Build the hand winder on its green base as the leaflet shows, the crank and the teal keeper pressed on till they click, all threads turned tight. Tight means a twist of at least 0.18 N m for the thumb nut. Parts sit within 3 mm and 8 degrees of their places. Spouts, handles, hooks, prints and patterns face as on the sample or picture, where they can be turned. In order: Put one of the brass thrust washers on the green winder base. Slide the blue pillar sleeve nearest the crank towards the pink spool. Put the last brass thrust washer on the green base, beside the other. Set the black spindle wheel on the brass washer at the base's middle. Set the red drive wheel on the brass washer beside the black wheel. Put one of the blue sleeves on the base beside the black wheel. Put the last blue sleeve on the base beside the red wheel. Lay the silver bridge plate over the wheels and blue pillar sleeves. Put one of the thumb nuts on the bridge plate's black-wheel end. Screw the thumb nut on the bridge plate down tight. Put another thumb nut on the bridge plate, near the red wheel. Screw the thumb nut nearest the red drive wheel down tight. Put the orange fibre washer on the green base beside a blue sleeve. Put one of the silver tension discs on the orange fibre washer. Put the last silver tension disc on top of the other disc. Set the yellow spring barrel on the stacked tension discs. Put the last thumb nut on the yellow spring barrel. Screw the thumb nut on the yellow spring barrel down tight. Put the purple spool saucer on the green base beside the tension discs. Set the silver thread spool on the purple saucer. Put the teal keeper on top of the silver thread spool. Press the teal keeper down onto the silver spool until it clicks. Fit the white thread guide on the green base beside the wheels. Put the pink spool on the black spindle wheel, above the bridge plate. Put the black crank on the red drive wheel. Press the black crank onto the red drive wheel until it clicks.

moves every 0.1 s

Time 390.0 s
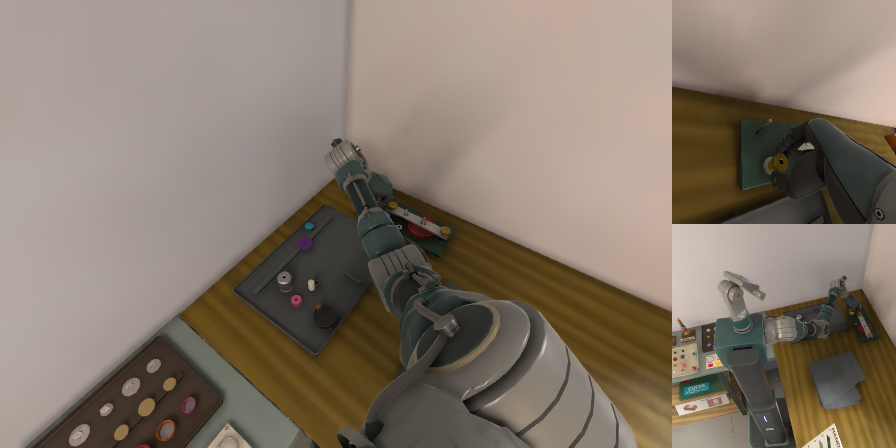C548 R524659404500600500595500531024t516526624i524566626m506565626r490541558l478541552e526617315 E454548

R500498498500450500500t500496500i500507499m500507499r500500502l501500502
R500498498501448499500r500501505l501498503
R499499499501448499500i501502500m500502500r500500504l501499505
R500499499501448500500e550490489
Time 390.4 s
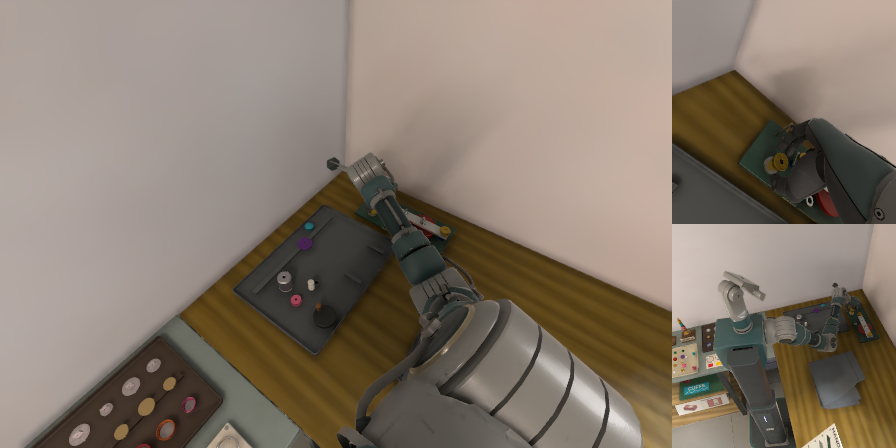C548 R523659404501600500544500590035t515522624i524573625m506572625r490541562l479539555e545621306 E454548

R500498499500448500500i500499500r500500502l500500503
R501498499500448500500m501499500r500500502
R501498499501449501500l500500502
R501498500501451501500i500499500r500499503
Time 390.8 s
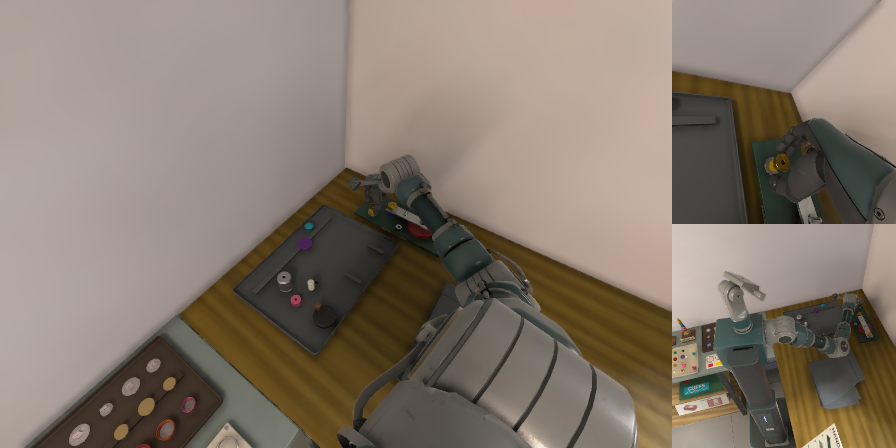C548 R523659404501600499472501596034t515522624i524571625m506572625r490541564l478539558e563613305 E454548

R501498500501453501500t500501500m500499500
R501498500500453501500t500506499i500497499m500497499r499500500l501500499
R501497499500453500500t500504500i500496500m500496500r499500500l501500500
R500497499501453500500
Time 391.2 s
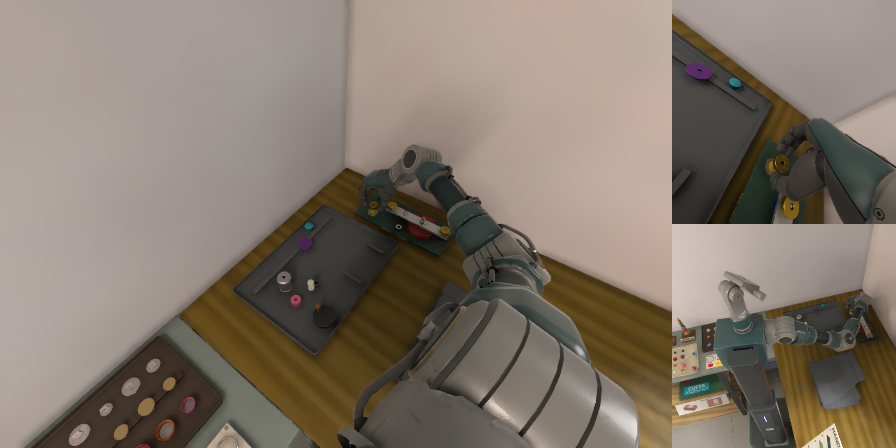C548 R524660404501600499423501563030t515525624i524569625m507570625r490540565l479539559e562604314 E454548

R500498498501460501500t500502501i500497501m500496501r500500501l500500501
R500498498501476501500i500495500m500495500
R501498498500490500500t499498500i500495500m500495500
Ri500494500m500494500
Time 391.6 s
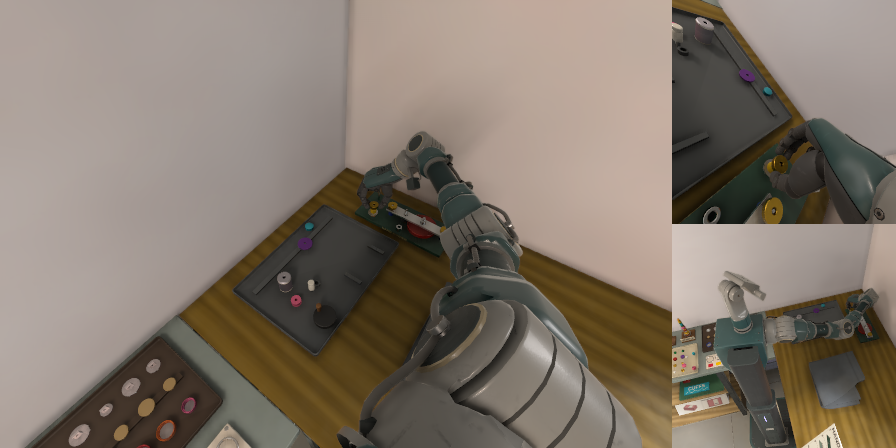C548 R524659404500600500402500521023t516526625i524564625m507564625r490540566l479539560e554599322 E454548

Ri500495500m500499500
Rt500505499i500498499m500498499
Rt501510498i499497498m499496497r500500498l500500498
Rt501515497i499495498m499494497r500500497
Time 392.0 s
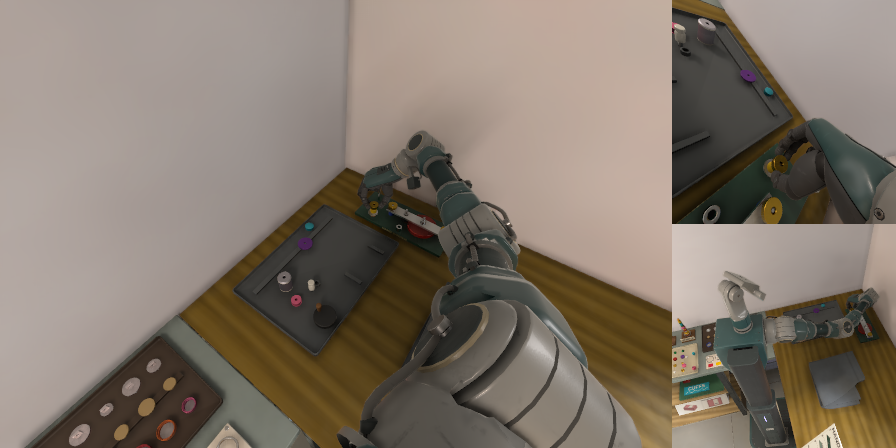C548 R524659404500600500402500521020t515527624i524562625m506563625r490540565l478539559e554599322 E454548

R500499497500507500500i499494498l501500497
R500499498500525500500t501511498i499493498m500494498r500500497e515519479
R500499498500540500500r500500497l501501498
R499499498501548500500l501500498e512532465
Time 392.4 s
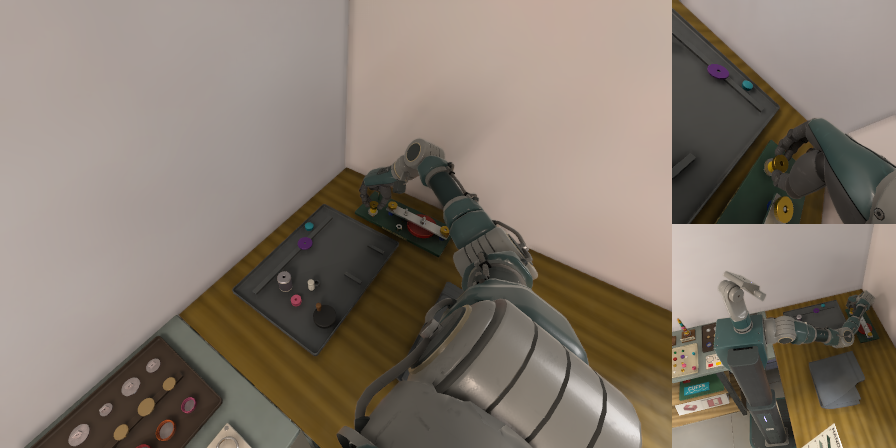C548 R524659404500600500418501557019t514529624i524562625m506564625r490540562l479540556e560604315 E454548

R500499498501550500500m500493497r500500497l500500498e494536468
R501500498500551501500
R500500499500551501500r500501497l500500498e481527482
R500500498500551500500
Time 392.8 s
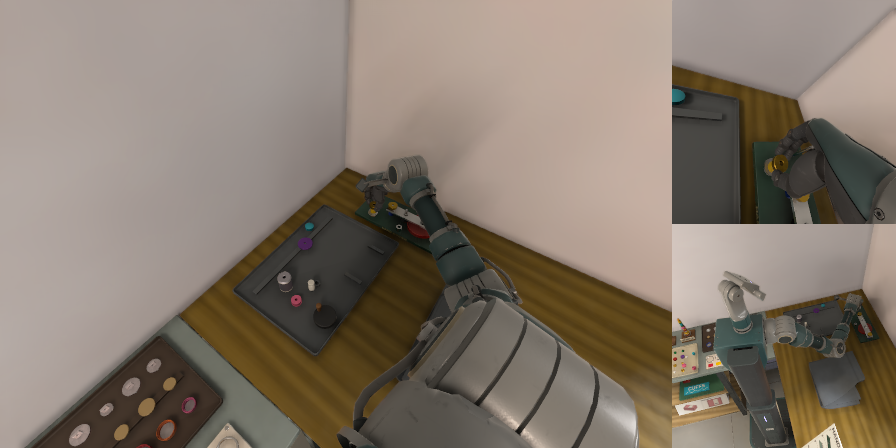C548 R524659404499600500477500597019t514529624i524562625m507564625r490540559l479540554e557617303 E454548

R500499498500553500500r500501498l500501498
R499500498499554500500
R499500498499554500500
R499500498499553500500r500501499l500501499
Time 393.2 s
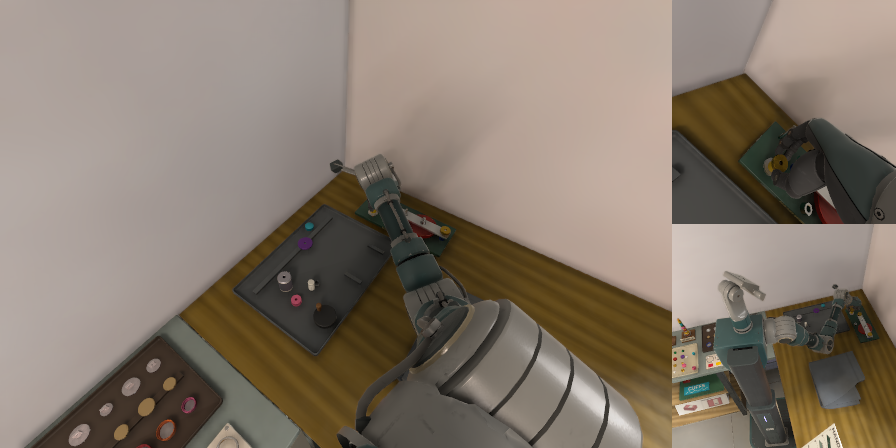C548 R524659405499600500551500586019t515529624i524563625m507564625r490541557l478541552e540624303 E454548

R499499498499553500500
R499499498499553500500
R499499498499551500500t500508498i499494498m500495498r500501499
R499499498499535499500t500503499i499498499m500498499r499500500
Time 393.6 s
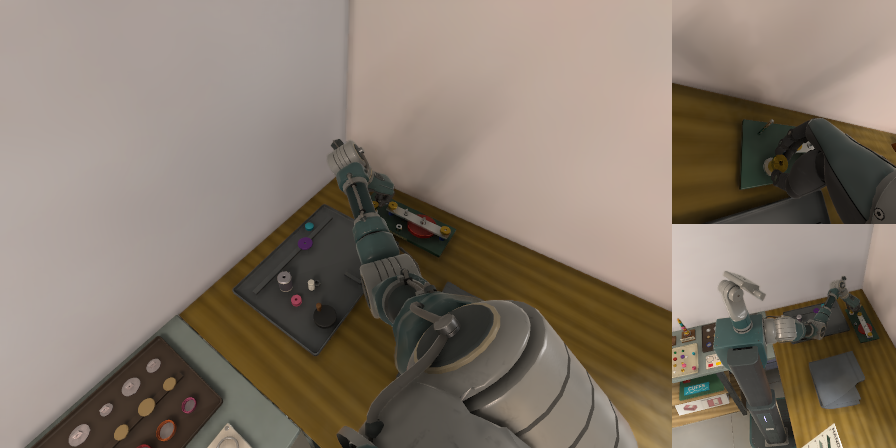C548 R524658405499600500595501530020t515528624i524562625m507564625r490542556l478541551e520619313 E454548

R499499497500516499500t500499500i500501500m500501500r500499500
R500499497500503500500i500502500m500501500r500499501
R500499498500496500500t500498500i500502500m500502500
R500499499500479500500t500498500i500502500m500502500
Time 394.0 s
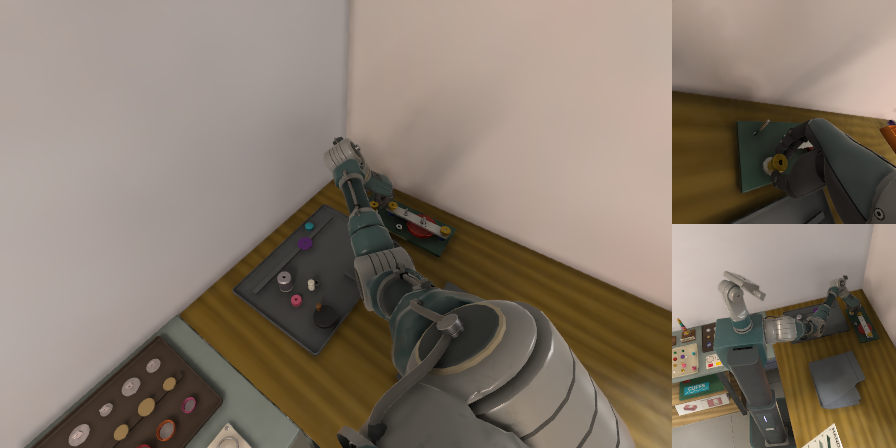C548 R524658404500600500597500526023t515527624i525565625m507565625r490541557l478541551e517616316 E454548

R500498499500460500500t500495500i500506500m500505500r500500501l500499501
R500498498500450499500t500496500i500507500m500505500r500500502l501498503e543520474
R500498498501448499500i499505500m500505500r500501504l501498503
R500499499501448500500m500502500r500500504l501499505
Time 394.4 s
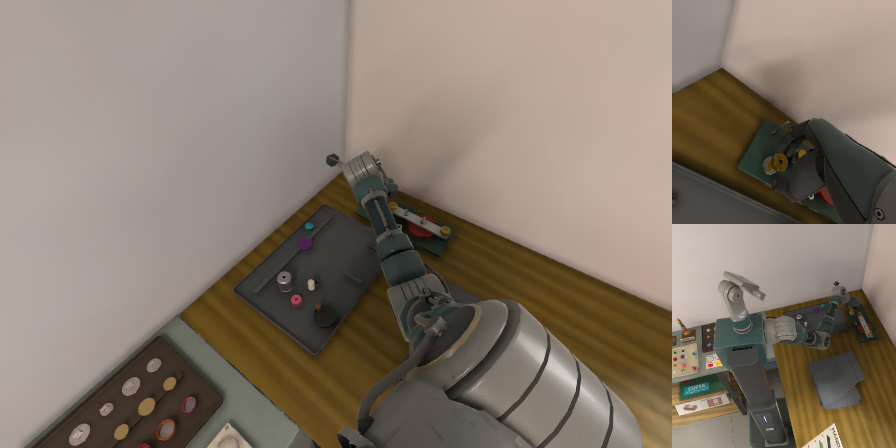C548 R524659404501600500555500584034t515523624i524572625m507571625r490541560l479539554e532624306 E454548

R500499499501448500500i499500500
R500499499501448500500r500500502l500500503
R500499499501447500500r500500502l500500502
R501498499500448501500l500500502
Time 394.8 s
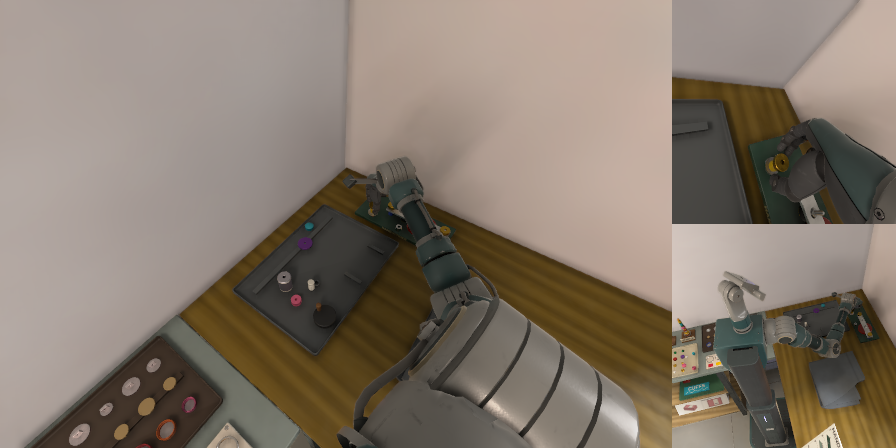C548 R524659404501600500482500598034t515522624i523572625m507572625r490541563l479539558e551621302 E454548

R501498499500448501500t500502500i500498500m500498500r500499503
R500498499500448501500t500503500
R500498499501448500500t500501500
R500497500501449501500
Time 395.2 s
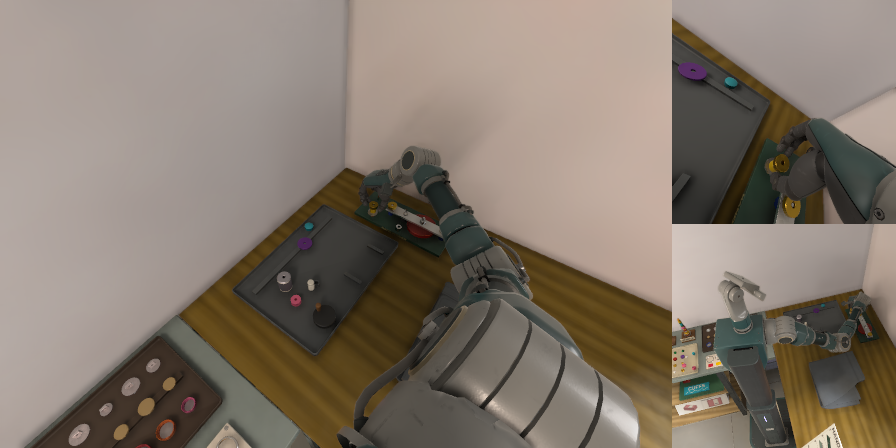C548 R524659404501600500426501567031t515524624i523570625m507570625r490540566l479539559e559610310 E454548

R501497499500451501500t500505499i500497499m499497499r500500499
R501497499500466501500t500504500i500496500m500496500r500500501
R500498498501484501500i500496500m500495500
R500499497501495500500t500498501i500497501
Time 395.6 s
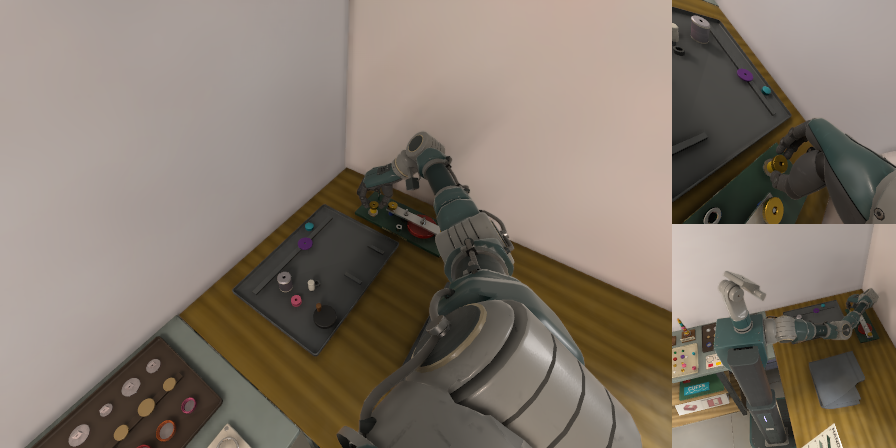C548 R524659404500600500403500523024t515527624i523566625m507565625r490540566l479539559e553602321 E454548

Ri500495500m500495500
Ri500495500m499500500
Ri500494500
Rt500505499i500498499m500498499r500500499
Rt501510498i499497499m500495499r500500498l500500499
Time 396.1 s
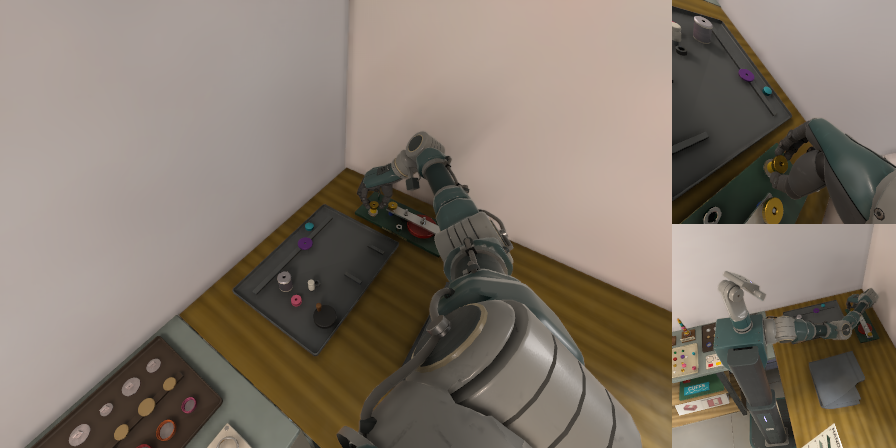C548 R524659404500600500403500523023t515525625i524562626m506565625r490540566l479539559e553602321 E454548

Rt501514497i499495498m500493498r500500497l501500497
R500499498500505500500t501509498i499495499m500496499r500500497
R500499498500523500500t500508498i499495498r500500497
R500500498500541500500r500500497l501500498e520526468
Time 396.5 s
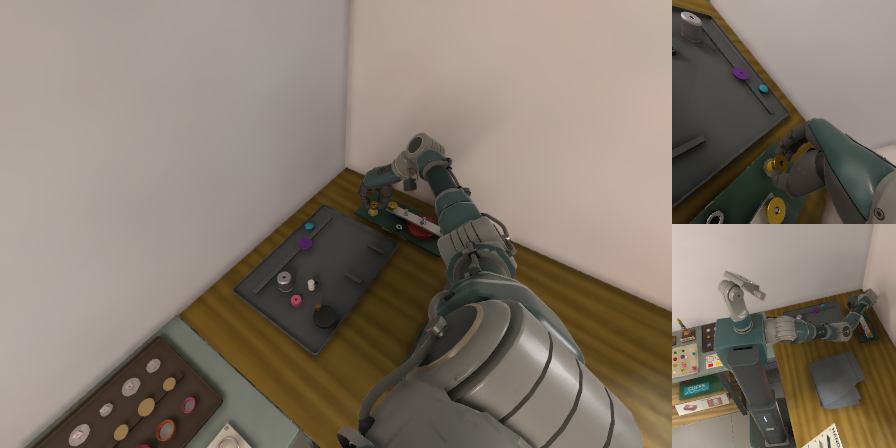C548 R524659404500600500407500536020t515528624i524562626m506563625r491540563l479539556e555604318 E454548

R501499498500550501500m500496498r500500497l500500498
R500499498500551501500t502510497i499494498m500494497r500500497l500500498
R500499499500551501500t502511497i499493498m500493497r500500497l500500498e498522478
R500499499500551500500l500501498
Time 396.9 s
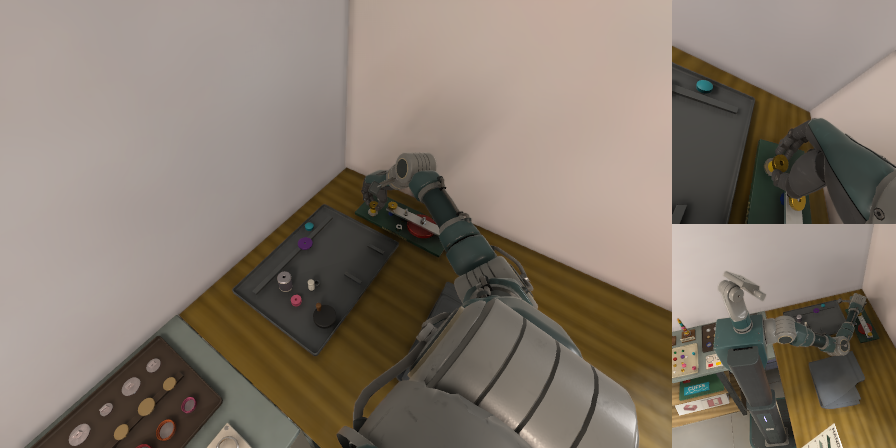C548 R524659404500600500453500588020t515529624i524563625m506564625r491540560l479539554e560614305 E454548

R500499498500552500500r499501498l500501498
R499499498500552500500
R500499498500553500500
R500499499499554500500r500501499l500501499
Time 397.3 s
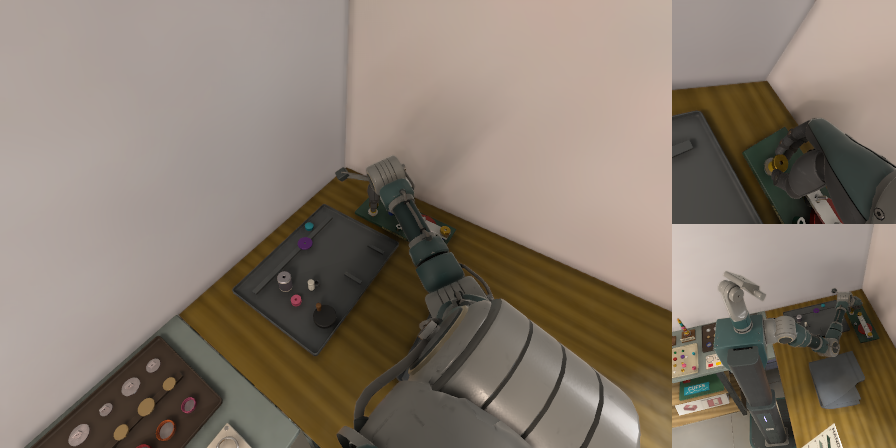C548 R524659404499600500516500599019t515529624i524563625m507564625r490541558l479540552e547623303 E454548

R500499498499554500500
R499499498499553500500
R500499498500553500500r500501499
R500499498499551500500t501508498i499494498m499495498
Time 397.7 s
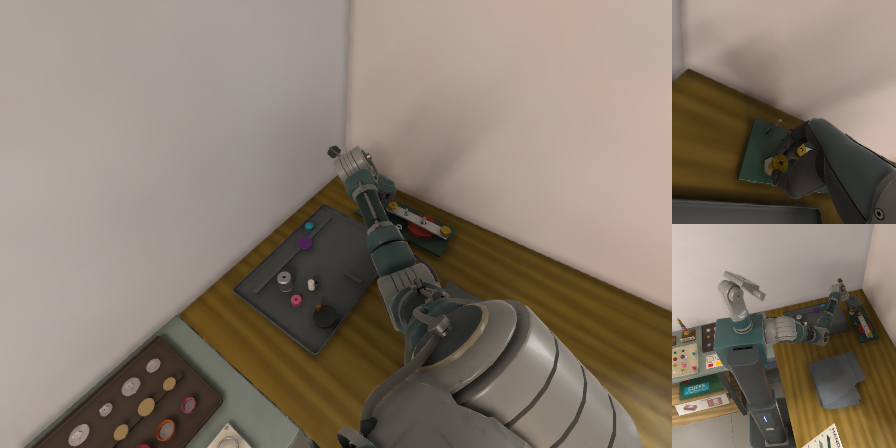C548 R524659405499600501586500551019t516529624i524563625m507563625r490541557l478541551e526621311 E454548

R499499498499535500500t500503499i500498499m500498499
R499499498499516499500t500499500i500501500m500501500r500499500
R500498497500503500500i500502500m501501500
R500498497500496500500t500499500i500502500m500502500
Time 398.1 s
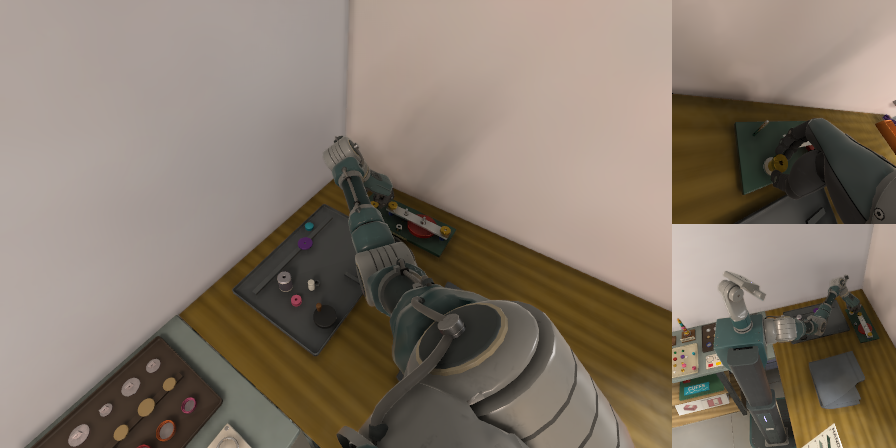C548 R524658404500600500598500522023t515527624i524565625m507565625r490541557l478541551e518615317 E454548

R500499498500479500500t500498500i500502500m500502500
R500499499501461500500t500495500i500506500m500505500r500500501l500500501
R500498499501450500500t500496500i499506500m500505500r500498503l500500503
R500498498501448499500r500499505l500499503e548512477
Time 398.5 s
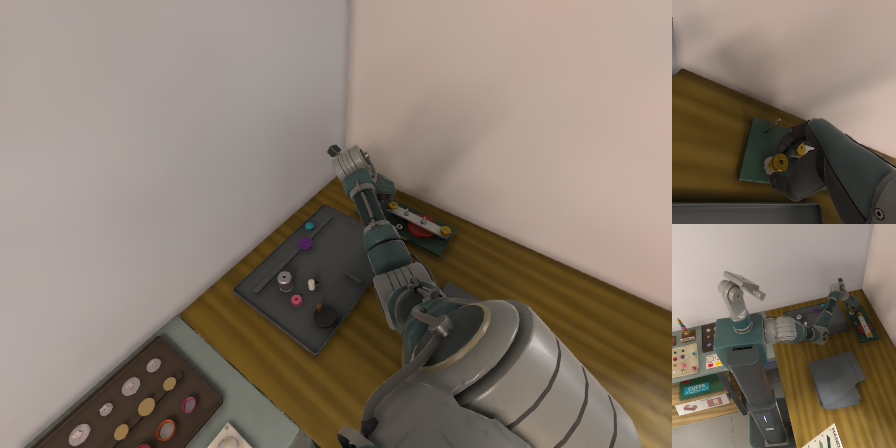C548 R524659404500600500577500563031t515524624i524570625m507569625r490540558l478541552e529622309 E454548

R500498499501448499500i500501500l501498505
R500499499501448500500r500500503l501498504
R500499499501447500500r500500502l500500503
R500498499501447500500r500500502l500500502
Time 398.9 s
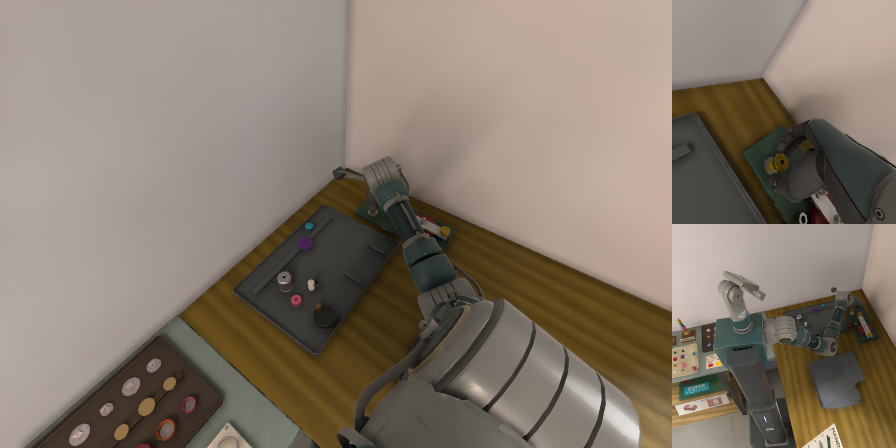C548 R523659404501600500513500599033t515523624i524571625m507571625r490540562l479539557e548622303 E454548

R501498499500448500500r500500502l500500502
R502498499500449501500t500501500i500498500m500498500r500501503
R501498499500449501500t500502500m500499500
R501498500501450501500t500500501e500477525
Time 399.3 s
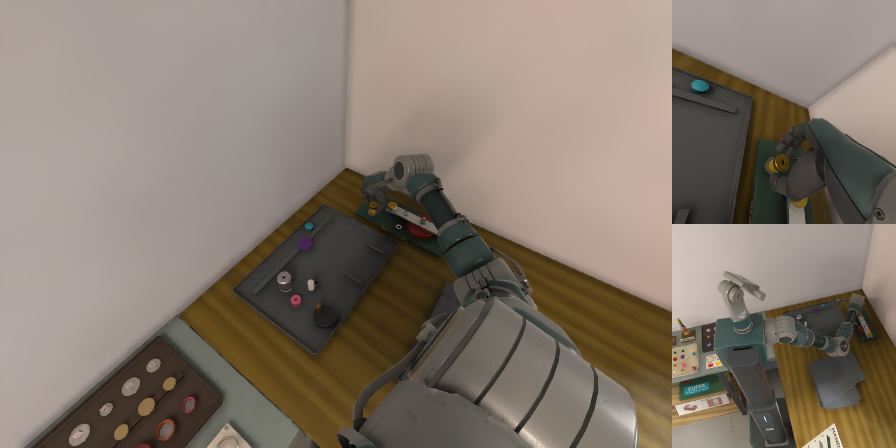C548 R524660404501600499442501581031t515524624i524570625m507570625r490540565l479539559e561612307 E454548

R501497500501450501500t499500500
R500498499501450500500t500504500i499497500m500498500r500500499
R501497499501464500500t500504500i500496500m500497500r500500501
R500498498500483501500t500505500i500495500m500496500
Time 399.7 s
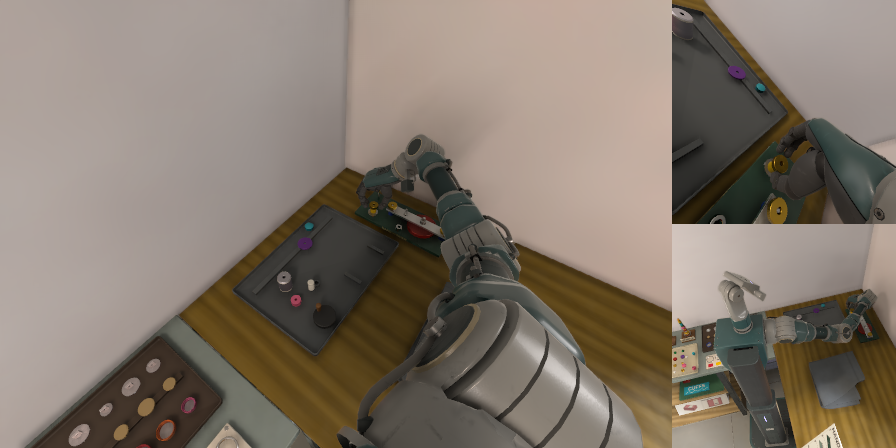C548 R523659404500600500406500533028t515525624i524568625m507569625r490541565l479539559e554603319 E454548

R501499497500495500500t500499500i500495500m500496500r500500501
Ri500495500m500496500
R500499498i500495500m500496500
Rt500504499i500498499m500499499r500500499
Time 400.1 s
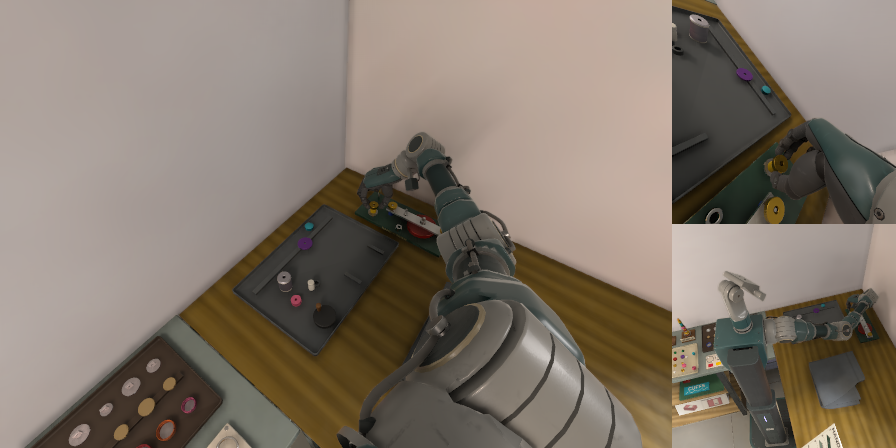C548 R524659404500600500403500525024t515525624i524563626m507565625r490540566l479539559e553602320 E454548

Rt500510498i499497498m499498498r500500498l500500499
R501499498500501500500t501514497i499495498m499496498r500500497l501500497
R500499498500516500500r500500497
R499499498500536500500i499493498r500500497
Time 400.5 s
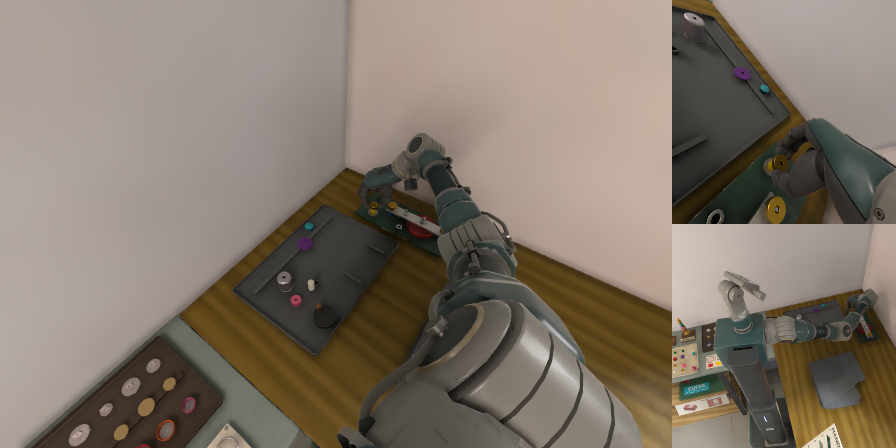C548 R524659404500600500406500533020t515529624i524563625m506564624r490540564l479539557e555603318 E454548

R499499498500547501500m500495499r500500497l500500498e519526467
R500499498500550501500r500500497l500500498e503530469
R500499499500551501500r500500497l500500498
R500499499500551500500r500500497l500501498e484525481
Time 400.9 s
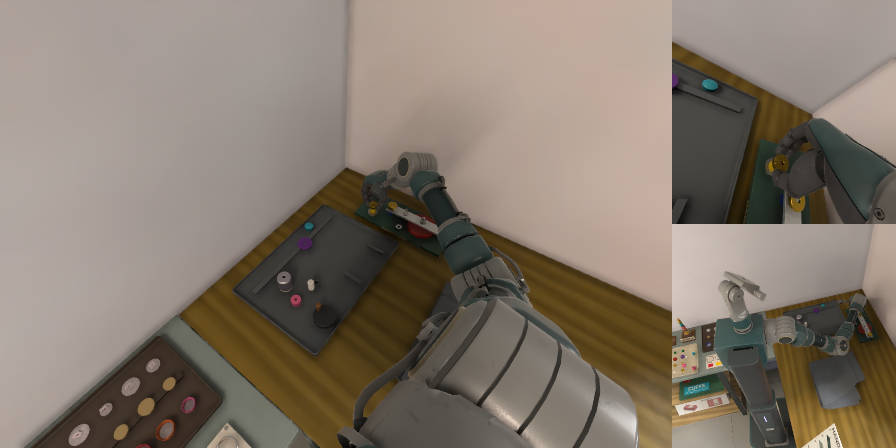C548 R524659404500600500449500586019t514529624i524563625m506565625r491540560l479539555e559615305 E454548

R500500499500551500500
R500500499500552500500r499501497l500501498
R500499499500553500500
R500499499500554500500
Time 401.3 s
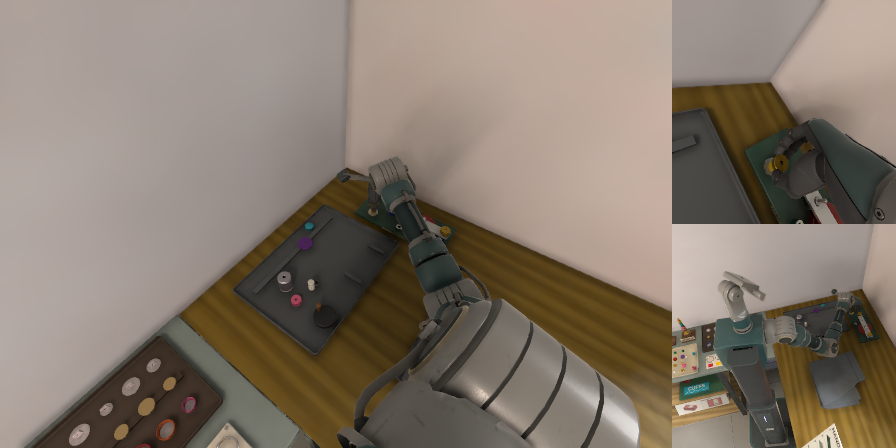C548 R524659405500600500521500598019t515529624i524563625m506564625r490541557l479541552e546623302 E454548

R500500498499554500500m500495498r500501499l500501499
R500499498499553500500
R500499498499553500500
R500499498499553500500r500502499
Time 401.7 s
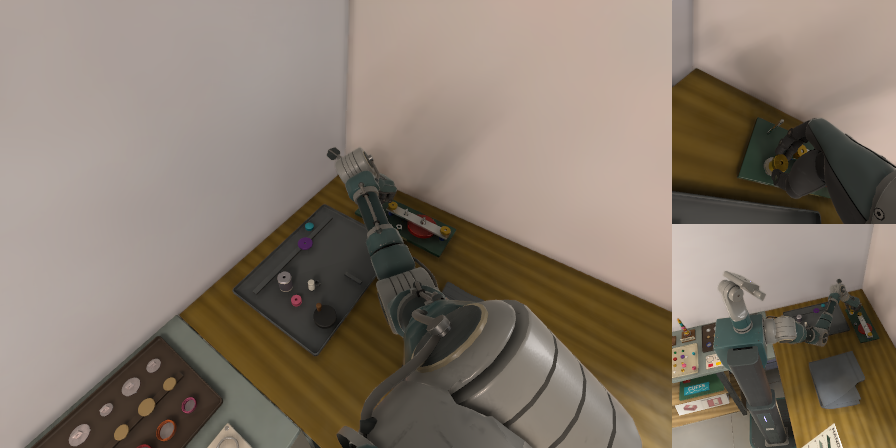C548 R524659405499600500583501556019t515529624i524563625m506564625r490542556l478542551e525622310 E454548

R500499498499542500500t501505499i499496499m500498499r500501500
R500499497500523499500t499500500i500500501m500500501r500499500
Rt500499500i500501500m500501500
R500499497500500500500t500498500i500502500m500501500r500499500
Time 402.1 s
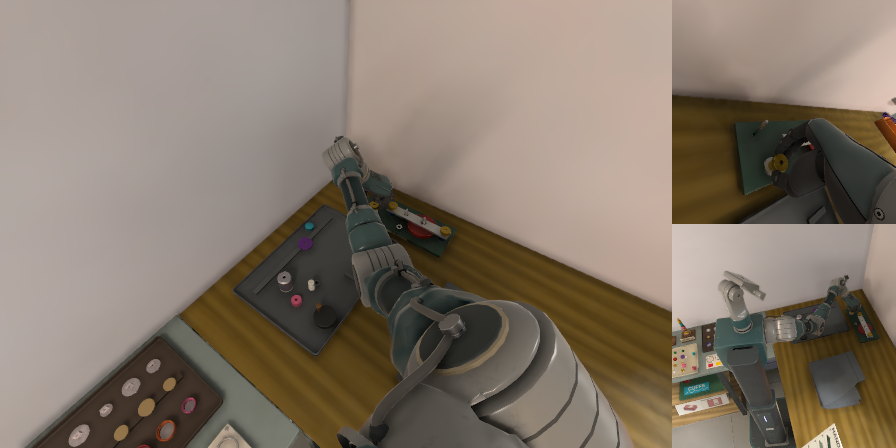C548 R524659404500600501598500520021t515528624i525564626m506565625r490542556l478542551e516615316 E454548

R500498498499487500500t500498500i500502499m500502499
R500498499500466500500t500497500i500502500m500503500
R501498499501451500500t500496500i499506499m500505500r500499502l501498502e541524473
R501498498501446500500t500496500i499505500m500505500r500499506l501498503
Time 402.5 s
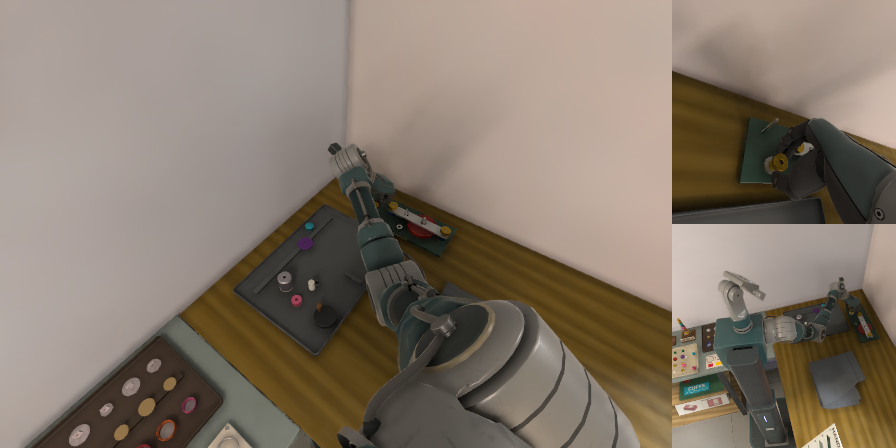C548 R524659404500600500582500557028t515525624i525568625m506568625r490541557l478541552e525622310 E454548

R500499499501446499500m500503500r500500505l500498506
R500499499501446499500r500500504
R500499499500446500500r500500502l500500502
R500498499500445500500r500500502l501500502
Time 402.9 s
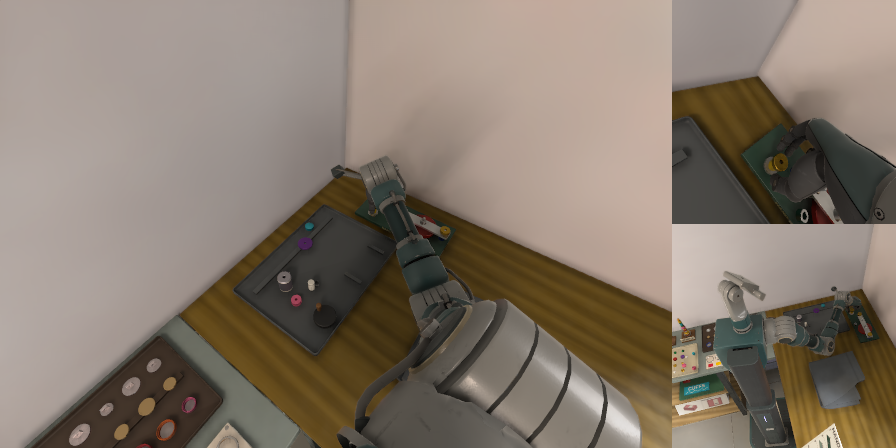C548 R524659404501600499519501598034t515523624i524572625m506572625r490540562l478539557e545624302 E454548

R500498499501446501500r500500502
R501498499501448501500r500500502
R501498499501449501500r500500503l500500502
R501498500501449500500t501505500i500498500m500498500r500500501l500500501
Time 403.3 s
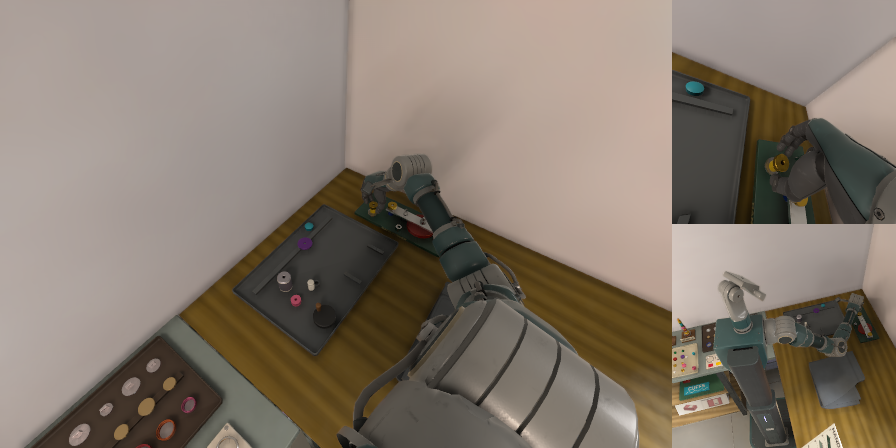C548 R523659404501600500446501584034t515523624i524572625m506572625r490540565l479539559e558615306 E454548

R501498500500449500500t500503500i500496500m500497500r500500501
R501497499500451501500t500504500i500495500m500496500
R501497499500456501500t500502500i500498500m500499500
R500498498501471501500t500501500i500498500m500499500
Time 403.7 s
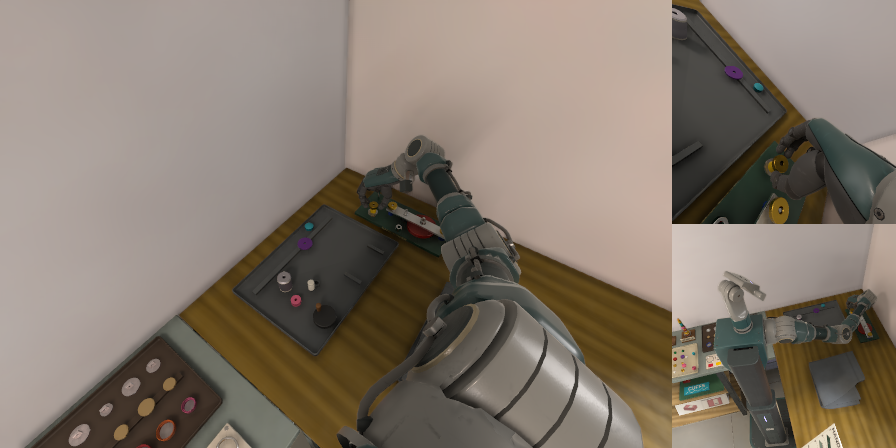C548 R524659404500600500407500536027t515526624i524567625m506568625r490540566l479539559e554603319 E454548

R500499498501486500500t500503500i500495500m500496500
R501500497500496500500t500499500
Ri500495500m500496500
Ri500499500
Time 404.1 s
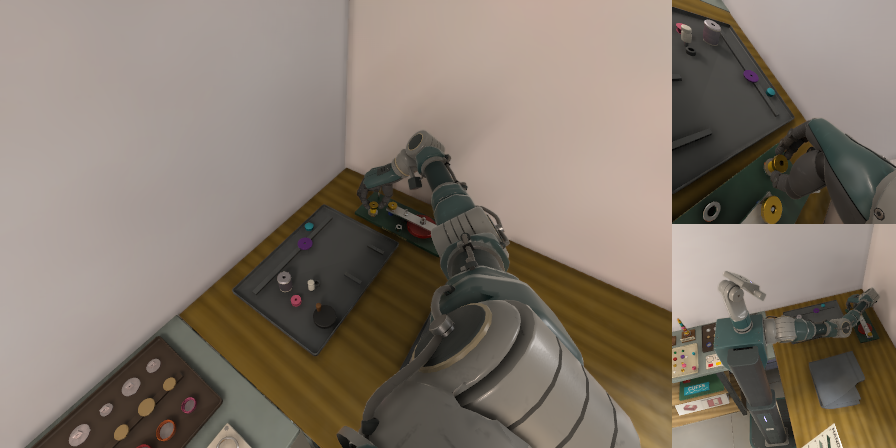C548 R524659404500600500402500518023t515526624i524564626m506565625r490540566l479539559e551600323 E454548

Rt500505499i499497499
Rt501511498i499495499m500497499r500500497l500500498
Rt501514497i499494498m500495498l501500497
R500499498500503500500t501512497i499493498
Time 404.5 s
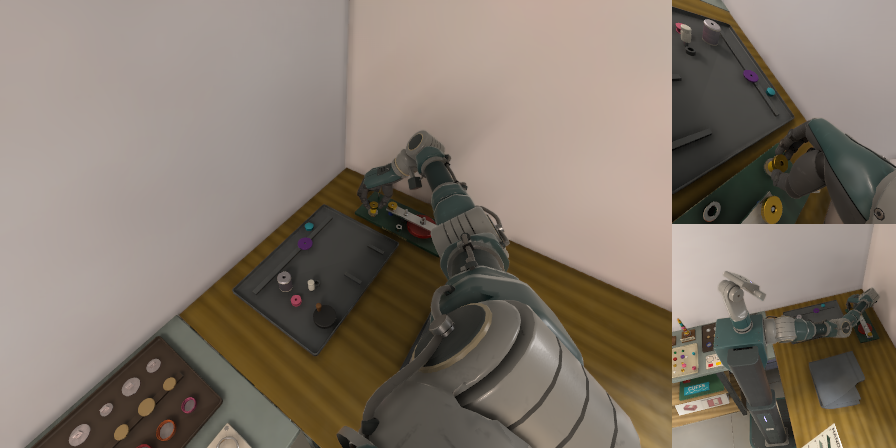C548 R524659404500600500402500518020t515529624i524563626m506564625r490540563l479539557e551600323 E454548

R499499498500519500500t501512497i499492497m500493497r500500497l501501497
R499499498500537500500i499492498m500494498e523526469
R500499497500547500500r500500497l500500498
R500499498500549501500r500500497l500500498
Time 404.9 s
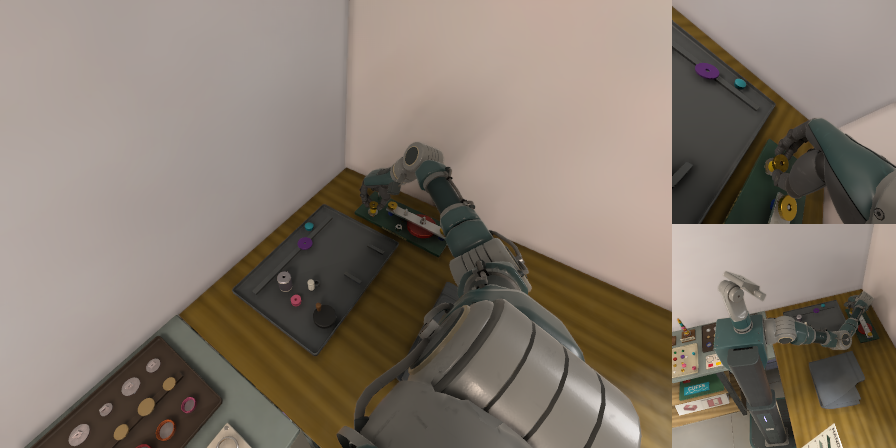C548 R524659404500600499424501565019t514529624i524562626m506564625r491540560l479540555e559608312 E454548

R500499499500550501500e505521474
R500499499500551500500t503511497r499501497l500501498
R500500499500552500500e479524486
R500500499500552500500
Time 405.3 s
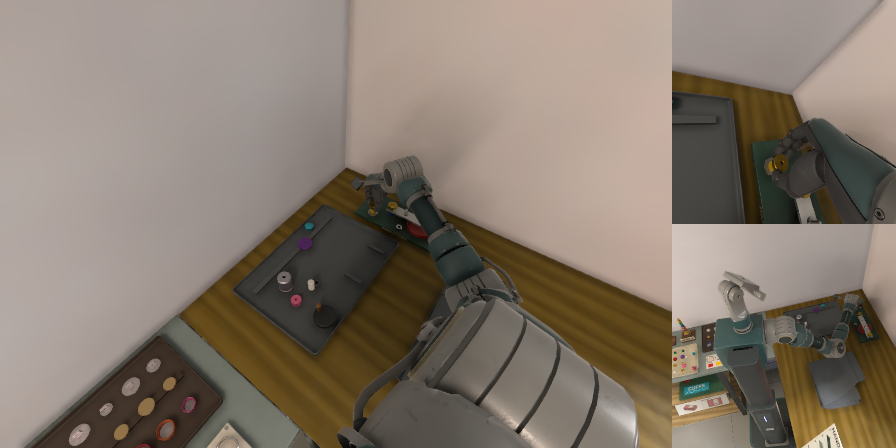C548 R524659404500600500478500597019t515529624i524563626m506564625r490541557l479541553e557617303 E454548

R500499498500553500500r500501499l500501499
R500499498500554500500
R500500498500554500500
R500499498499553500500r500501499l500501499
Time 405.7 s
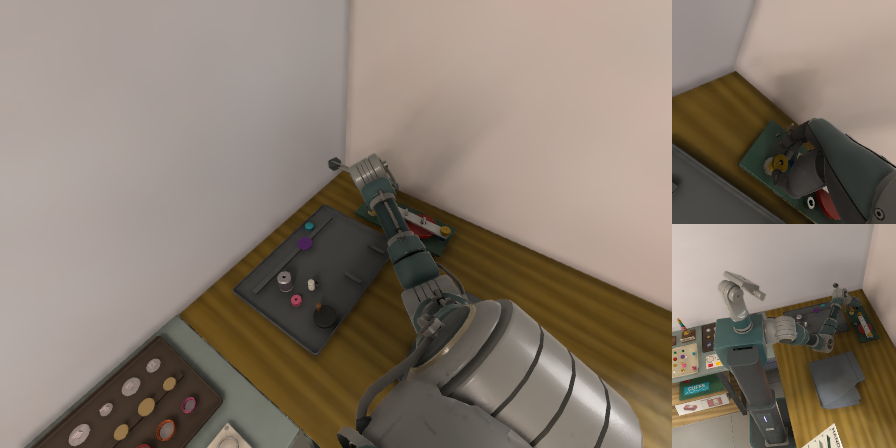C548 R524659404499600501552500586019t515529624i524563626m506564625r490542557l478541552e539624305 E454548

R500499498499553500500
R500499498499553500500
R499499498499541500500t501505499i499496499m500497499
R499499498499521499500t499500500i500501500m500501500r500499501l500499501
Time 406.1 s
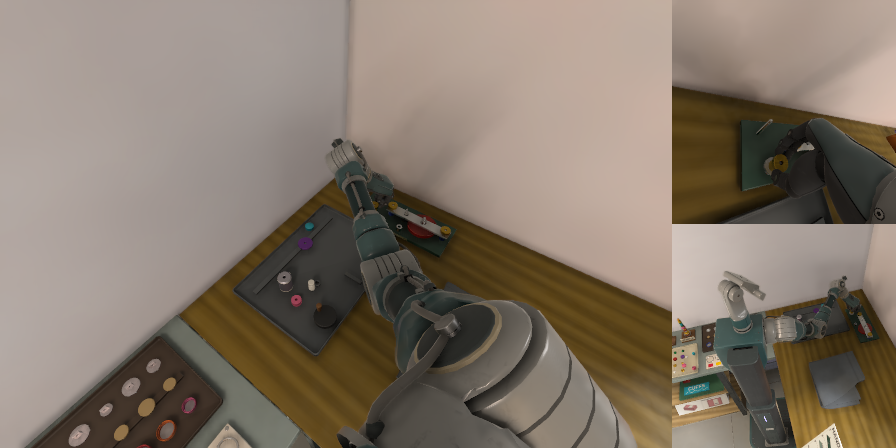C548 R524659405500600501595500532019t515529624i524563626m506564625r490542556l478542551e521617314 E454548

Rt500499500m500501500
R500498497500499500500t500498500i500502500m500502500
R500498498500485500500t500498500i500502500m500502500
R500498499500466500500t500497500i500503500m500503500
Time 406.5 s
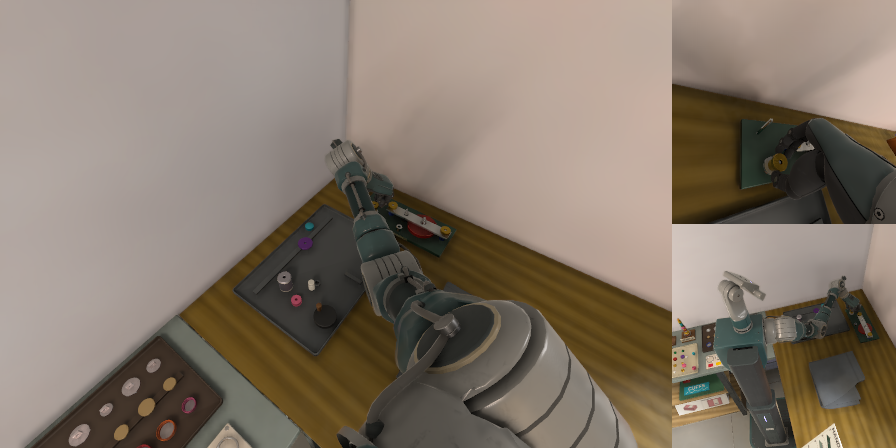C548 R524659404500600500594500534024t515527624i525566626m507567625r490541557l478541552e521618314 E454548

R501498499501452500500t500495500i499507499m500505500r500500503l501500501e543518476
R501498498501448500500t500496500r500499504l501498505
R500499498501448499500i499504499
R500499499501448500500r500499505l500499502
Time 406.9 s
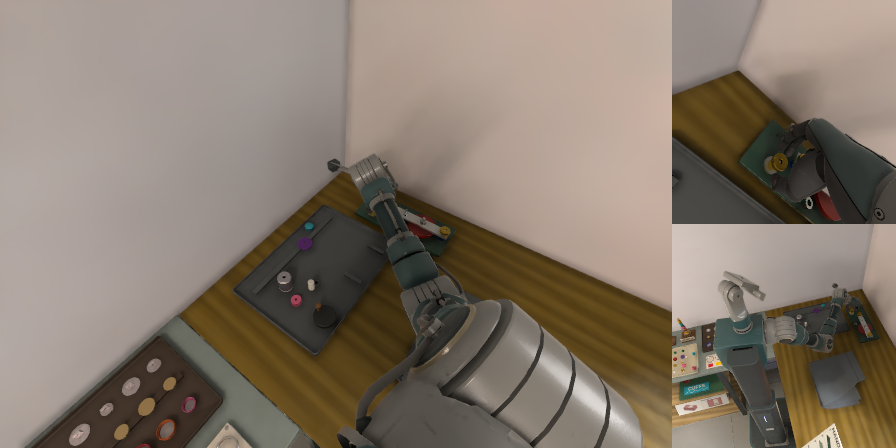C548 R523659404501600500541500591034t515523624i524572625m507571625r490540561l478539556e538624305 E454548

R500498500501447500500i500499500r500500504l500500502
R500498499501447500500r500500504
R501498499500449500500
R501498499500450500500r500500502l500500502
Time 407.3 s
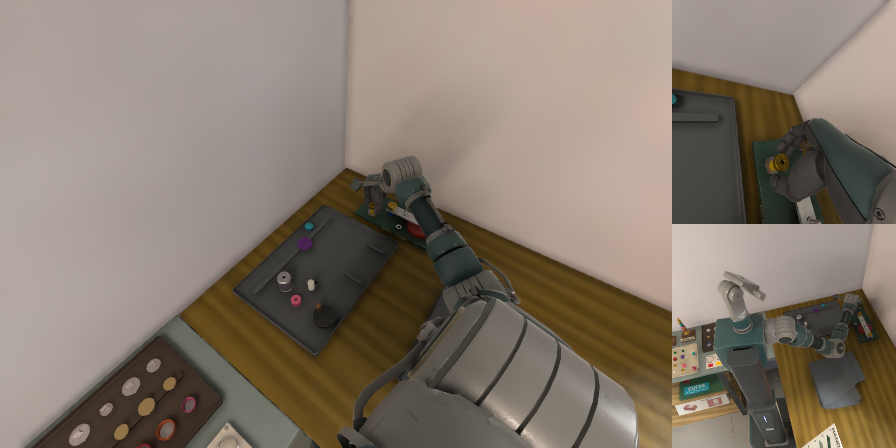C548 R523659404501600499468501595034t515522624i524571625m507572625r490540565l478540558e556618303 E454548

R501498500501451501500t500501500m500499500l501499502
R501498499501451501500t501505499i500498500m500497499r500500499l501500501
R501497499500451501500t500504500i500496500m500496500r499500500l501500501
R501497499500452501500m500496500
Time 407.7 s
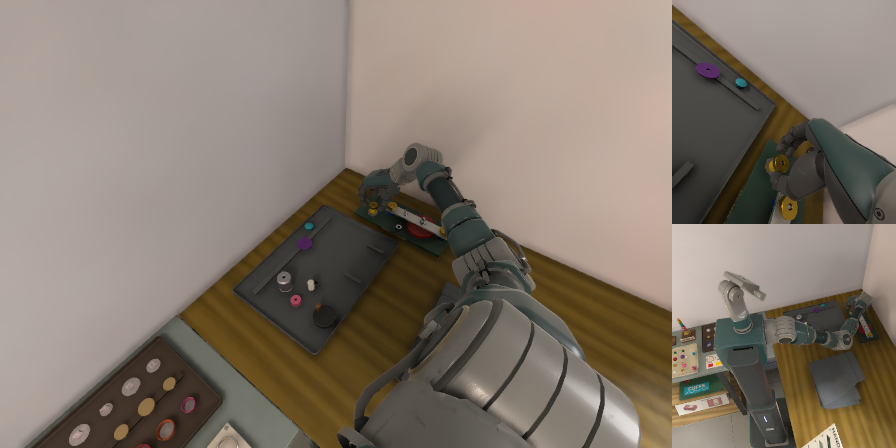C548 R524659404501600500414501551028t515526624i524569625m507569625r490540565l479539559e560608312 E454548

R500498499501458501500t500501500i500499500m500499500
R500498499501474500500i500498500m500498500
R500499498500489500500t500503500i500496500m500495500r501500500
R501499497500497500500t500498500m500496500
